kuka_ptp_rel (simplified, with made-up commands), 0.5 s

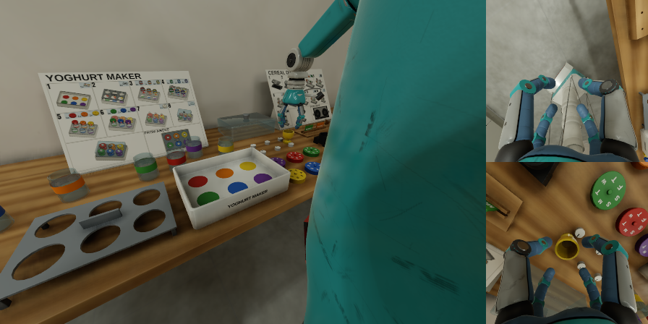R joints 71 99 -117 68 128 -54 -90, 299 -734 85, 0 0 -100, 54 84 0, 62, tips 0 -38 123, 38 0 123, 0 38 123, -38 0 124. L joints 107 82 -114 127 -81 62 49, 364 315 180, 1 -1 -100, 99 -15 1, 49, tips 0 31 123, 31 0 123, 0 -31 123, -32 0 123. Torso joints 447. Base. Head -59 30. Camera 123 -78 284, 45 -74 -50, -86 -52 0

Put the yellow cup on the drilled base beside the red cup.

R: PTP_REL {A1 -1.37, A2 -1.04, A3 0.13, A4 -1.19, A5 1.58, A6 0.42, A7 -0.79}
R: GRIP(62.0)
L: PTP_REL {A1 0.00, A2 -0.07, A3 0.01, A4 -0.03, A5 0.02, A6 0.01, A7 0.03}
L: GRIP(49.6)
